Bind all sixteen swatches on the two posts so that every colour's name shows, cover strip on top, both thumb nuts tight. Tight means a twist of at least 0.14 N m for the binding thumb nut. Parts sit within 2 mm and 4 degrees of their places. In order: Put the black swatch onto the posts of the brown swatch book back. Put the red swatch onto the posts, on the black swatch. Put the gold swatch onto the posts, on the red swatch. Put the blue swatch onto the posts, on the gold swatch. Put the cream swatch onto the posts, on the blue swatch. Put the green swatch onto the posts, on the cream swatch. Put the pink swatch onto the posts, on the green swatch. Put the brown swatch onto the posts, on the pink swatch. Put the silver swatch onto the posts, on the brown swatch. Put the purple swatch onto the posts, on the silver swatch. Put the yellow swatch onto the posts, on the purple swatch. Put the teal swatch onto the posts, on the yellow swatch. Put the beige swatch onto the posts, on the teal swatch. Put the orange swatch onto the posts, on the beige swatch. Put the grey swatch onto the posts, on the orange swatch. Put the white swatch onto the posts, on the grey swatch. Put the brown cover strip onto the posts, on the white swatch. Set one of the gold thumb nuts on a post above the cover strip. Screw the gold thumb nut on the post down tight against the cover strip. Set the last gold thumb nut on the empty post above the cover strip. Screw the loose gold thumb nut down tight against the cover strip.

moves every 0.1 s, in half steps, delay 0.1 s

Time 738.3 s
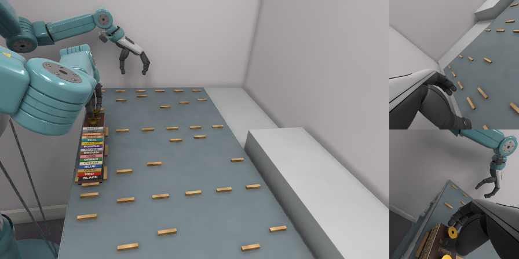C532 R429606438501600500490500600026t514526624i524567625m506568625e449547345 L446600517500600500403500475065t515493624i521413626m504413625e356567488

R503500503499424502500e487500534
R501500503499424502500
R500502500500414500500
R502500501500404500500
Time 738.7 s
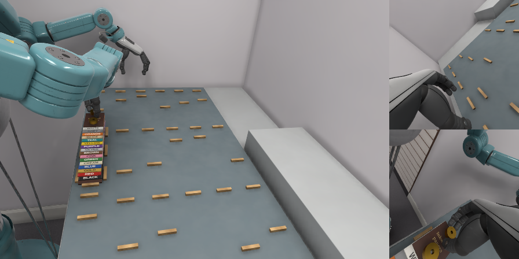C532 R430606438500600500438500579028t515526624i524568625m506568625e448544351 L446601517500600500403500475065t515493624i521413626m504413625e356568488

R497500501500424500500
R496498500500462500500
hold
R503500499
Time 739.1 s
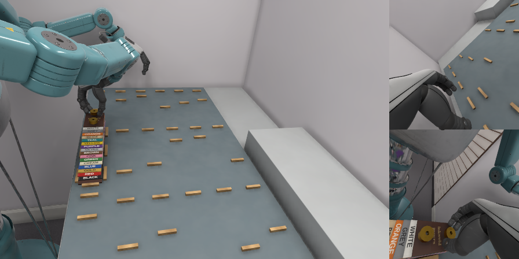C532 R430606439499600500408499539028t515526624i524568625m506568625e440542365 L446600517500600500403500475065t515493624i521413626m504413625e356568488

hold
hold
Re504490500
Re510476502
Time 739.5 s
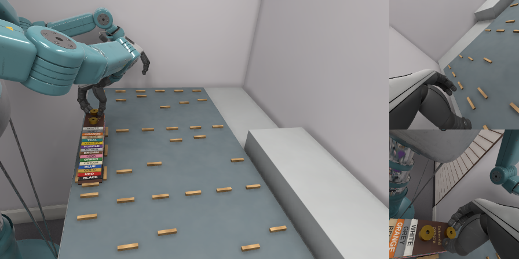C532 R430606439499600500408499538028t515526624i524568625m506568625e440542366 L446600517500600500403500475065t515493624i521413626m504413625e356568488

Re511468504
Re510466508
Re507464509
Re505466510
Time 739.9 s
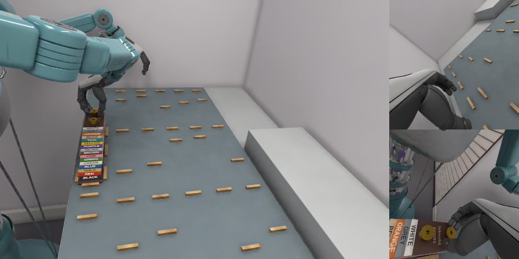C532 R430606439500600500408500538028t515526624i524568625m506568625e442536367 L446600517500600500403500475065t515493624i521413626m504413625e356567488

Re502466512
Rt500502500i500497500m500497500e500472511
Rt500503500i500496500m500496500
R498500499500502500500t500503500i500496500m500496500
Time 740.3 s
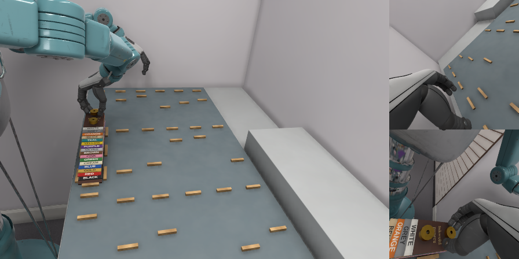C532 R430606439500600500408500538027t515526624i524567625m506568625e442529369 L446600517500600500403500475065t515493624i521413626m504413625e356567488

R501500498500504500500t500503500i500497500m500497500
R501500498500506500500t500500501i500501500m500501500e507508492
R500500500500510500500t500503499i500499499m500499499e511512483
R500502500500524500500t501507498i499497499m500497499e519510473
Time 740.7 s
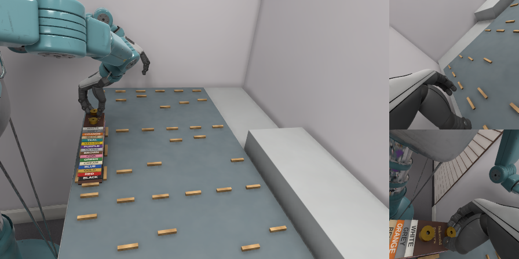C532 R430606438500600500409500541021t515528624i524564625m506564625e443529368 L446600517500600500403500475065t515493624i521413626m504413625e356567488

R498502499500544500500t501508498i499496499e532508452
R498500499500562500500t501508498i499496499m500497499e536506441
R498500499502566501500i500496499m500497499e533502444
R500500500502566501500e526494456
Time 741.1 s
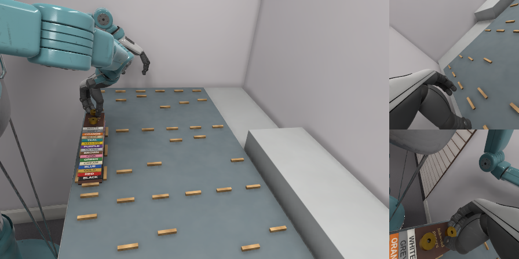C532 R430606438500600500425501566018t514530624i523563625m506563624e449531359 L446600517500600500403500475065t515493624i521413626m504413625e356568488

R500500500500566500500i500495499e519486469
R498500499500562500500e512488479
R498500499501558503500e507510477
R498500499501558503500e498546471
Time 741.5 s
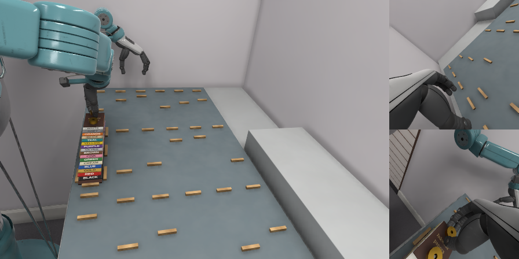C532 R430606438501600500463500593017t514530623i524562625m506563624e453529352 L446600517500600500403500475065t515493624i521413626m504413625e356567488

R498500499500568500500e485580468
R499500502498584499500t503508498m500496499
R501500503501596498500e455590500
R500500500501602498500
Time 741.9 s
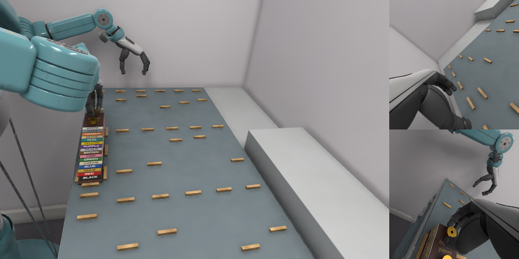C532 R430606438500600500512500599017t514531623i524562625m506563625e451542347 L446601517500600500403500475065t515493624i521413626m504413625e356567488

R500500500500604500500e443556542
R500500500500604500500
R500500500499602497500
R499500502499602497500e424522573
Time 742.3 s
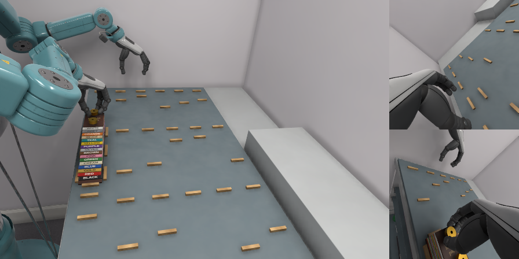C532 R430606438500600501576500564017t514530624i524562625m506563625e439555354 L446600517500600500403500475065t515493624i521413626m504413625e356568488

R498500499498580499500t503509498m500496499
R498498499498542499500
hold
hold
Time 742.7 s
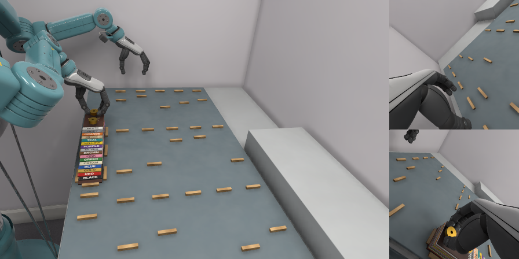C532 R430606439501600501599499515017t514530624i524562625m506563625e427558364 L446600517500600500403500475065t515493624i521413626m504413625e356568488

Rt503507498
R500500500498498499500t501503499i499498499m500498499
R500500500498494499500t499500500i500499500m500499500
R500500500499478502500t500499500i500501500m500501500
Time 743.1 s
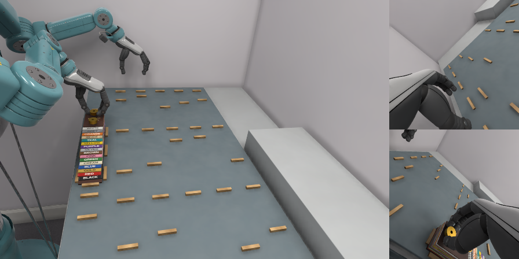C532 R430606438501600500599499515018t515530624i524562625m506563625e427558365 L446600517500600500403500475065t515493624i521413626m504413625e356568488

R498500499499456502500t500499500i500502500m500502500e522508466
R500500500500434500500t500498500i500502500m500503500
R501500498500414500500t500497500i500503500m500503500e543508433
R501502498500400500500t500498500i500503500m500503500
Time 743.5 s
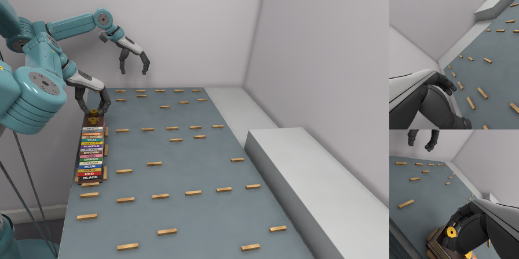C532 R430606439501600500590499544022t515528624i524564625m506565625e432559358 L446600517500600500403500475065t515493624i521413626m504413625e356567488

R501502498499396502500i500503500
R501500498499394502500t500499500
R501500498499394502500m500501500
R503500499499402502500
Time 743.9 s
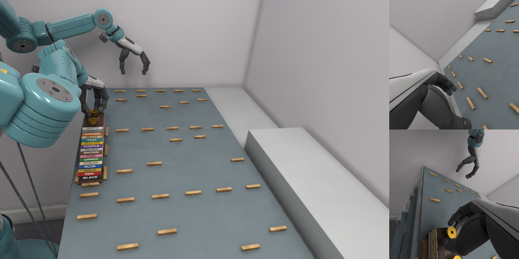C532 R429606438501600500535500594027t515526624i524568625m506568625e443554346 L446600517500600500403500475065t515493624i521413626m504413625e356568488

R504500500499414502500
R504500500499420502500
R504498501499424502500e494488526
R504500501499426502500
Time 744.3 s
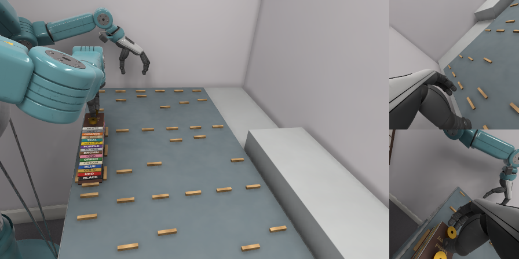C532 R430606438501600500469501595028t515526624i524568625m506569625e450543347 L446600517500600500403500475065t515493624i521413626m504413625e356568488

R500502500499422502500
R501500503500412500500
R499500502500408500500
R497498501502438501500
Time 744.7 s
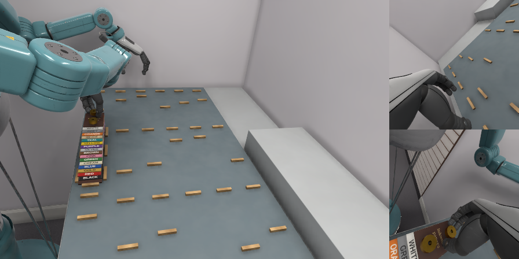C532 R430606438500600499422500562028t515526624i524568625m506569625e444543357 L446600517500600500403500475065t515493624i521413626m504413625e356567488

hold
hold
hold
hold
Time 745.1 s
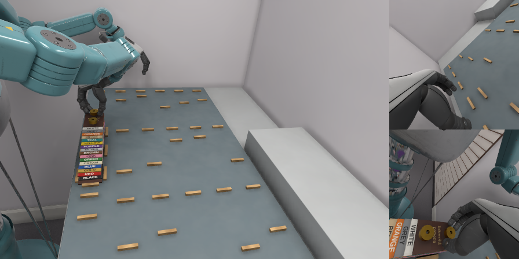C532 R430606438499600501408499539028t515526624i524568625m506569625e440542365 L446600517500600500403500475065t515493624i521413626m504413625e356567488

hold
hold
R502500501
hold
hold
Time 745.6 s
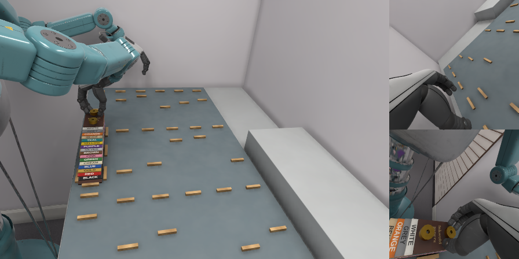C532 R430606438500600500408500539028t515526624i524568625m506569625e440542365 L446600517500600500403500475065t515493624i521413626m504413625e356567488

hold
Rt500504501i499495501m500494500
Rt500510501i499490501m500489500
Rt501504499i499498499m500498499
R500500500500502500500t501512496i499495497m500495497
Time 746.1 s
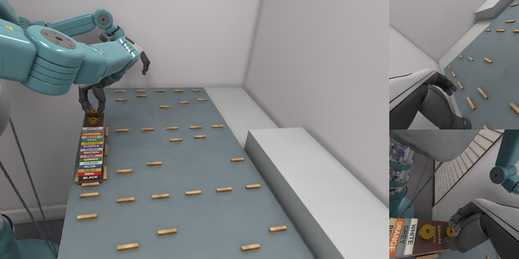C532 R430606439500600500408500539018t515530625i524563627m506563626e440542366 L446600517500600500403500475065t515493624i521413626m504413625e356567488

R501502498500506500500t502521492i499491496m500491495
R500500500500510500500t502518494m500491497
R500498500500518500500
R498498499500528500500
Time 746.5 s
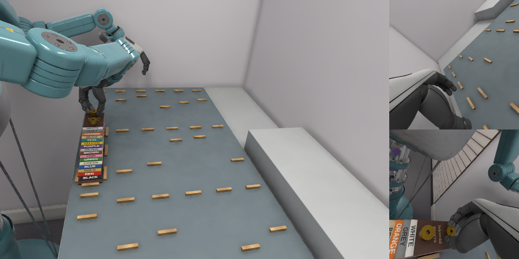C532 R430606439500600500410500544016t515532624i524563625m506562625e440542364 L446600517500600500403500475065t515493624i521413626m504413625e356567488

R498498499500538500500t502518494
R500498500500546500500t503518494
R500500500502548501500i498491497m499492496e526500456
R498500499502548501500t504519493
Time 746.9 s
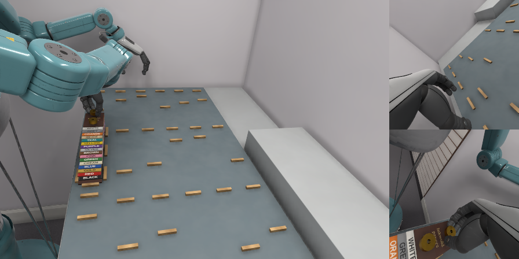C532 R430606438500600500427500568016t514532624i525563625m506562625e445544356 L446600517500600500403500475065t515493624i521413626m504413625e356567488

R497498501500548500500t504522492i497489497m500490496e512512464
R497498501499548502500t504524491i497488496m500489496
R499498502501548503500t504525491i498487496
R499498502502548501500
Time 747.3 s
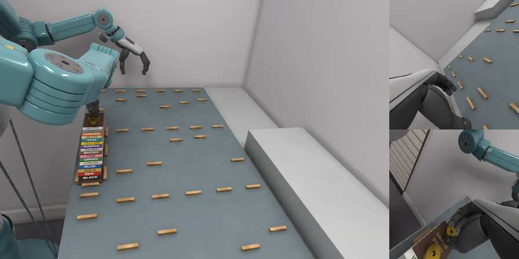C532 R430606438500600500455500589015t514532624i524563625m506561624e448546348 L446600517500600500403500475065t515493624i521413626m504413625e356568488

R497500501500548500500t504526490
R497500501500548500500
R497500501500548500500
R497500501500548500500
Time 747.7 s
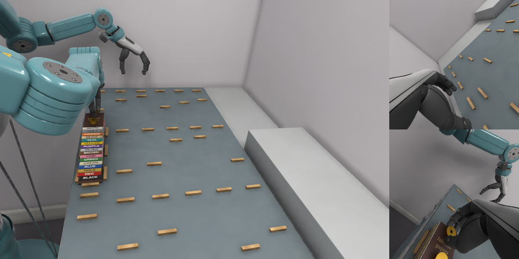C532 R430606438500600501489500599014t513532624i525562625m506561625e448548344 L446600517500600500403500475065t515493624i521413626m504413625e356568488

R499498502500548500500
R499498502500548500500
R499498502500548500500t507526490i497489496
R499498502500550500500
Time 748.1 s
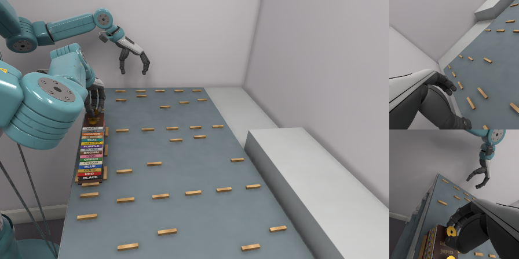C532 R430606438500600501524499597014t511532624i525561625m506561625e445554344 L446600517500600500403500475065t515493624i521413626m504413625e356568488

R499500502500550500500
R499500502498548499500t510526490
R499498502498548499500
R499498502500546500500t513526490m499488494
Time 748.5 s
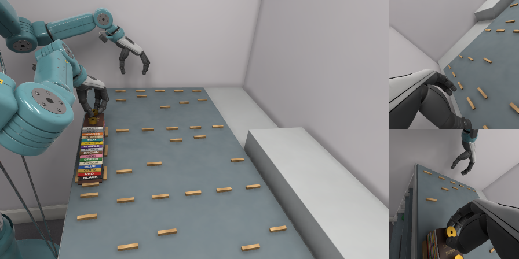C532 R430606438500600501556499583014t509532623i524561625m506561625e438560347 L446600517500600500403500475065t515493624i521413626m504413625e356568488

R499500502500530500500
R497498501498512499500
R500500500500500500500t515526490
hold
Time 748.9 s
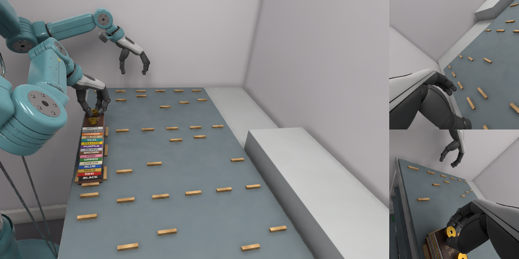C532 R430606438501600501569499572013t509532623i524561625m506561625e434563350 L446600517500600500403500475065t515493624i521413626m504413625e356568488

hold
Rt516526489i497489496m500489495
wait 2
R497500503
R496500505497504501500
R495498507
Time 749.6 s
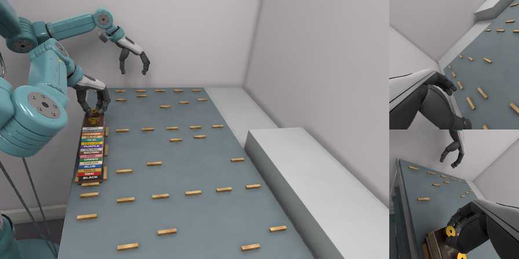C532 R430606438501600502568498573014t511532623i524562625m506561624e434563349 L446600517500600500403500475065t515493624i521413626m504413625e356568488

R493498506497504501500t516527489
R493498506497514501500
R494498504497526501500
R494498504499534502500
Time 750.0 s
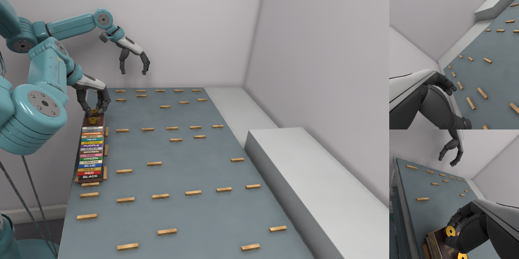C532 R430606438500600500572500569014t511532623i524562625m506561624e433563351 L446600517500600500403500475065t515493624i521413626m504413625e356568488

R496500505500538500500t517527489
R493500506500538500500
R494500504497538501500i497486495m499492497
R494500504497530501500
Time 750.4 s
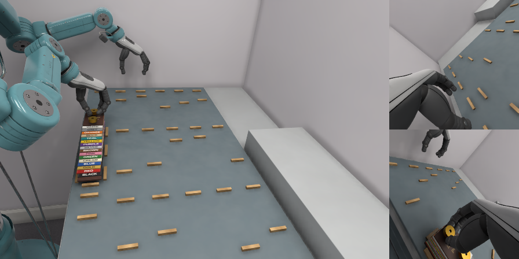C532 R430606438500600500587499549012t511533623i524563625m506558623e428565355 L446600517500600500403500475065t515493624i521413626m504413625e356568488

hold
Ri498483494m500496498
Rt513520491i498482494m500499499
R499500502500500500500
